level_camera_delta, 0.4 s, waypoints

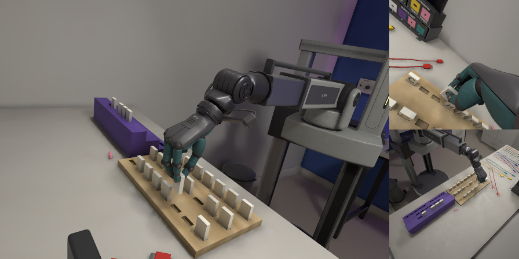R 14 276 484, -3 100 -3, -79 -4 -61, 5, tips 16 38 121, 23 59 122, 6 57 122, -8 29 69, -16 30 60. Base. Camera 1200, 6 33 94, 99 -17 0

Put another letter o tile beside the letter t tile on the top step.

R450447581497499502495t501515494i499494498m500491496r500500495l500500499
